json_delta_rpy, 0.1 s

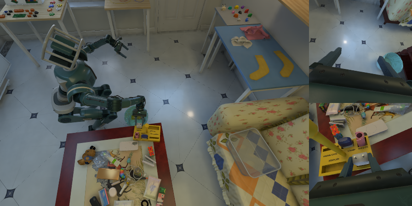R 388 -457 595, -29 -65 -70, -91 42 -1, 43. L 492 277 711, 65 -29 -70, -41 -91 0, 110. Base. Camera 297 -952 1738, 21 48 -85, 93 -35 3

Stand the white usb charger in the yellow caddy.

{"right": {"position": {"x": 0.0, "y": -0.2, "z": -2.8}, "grip": 0.26}}
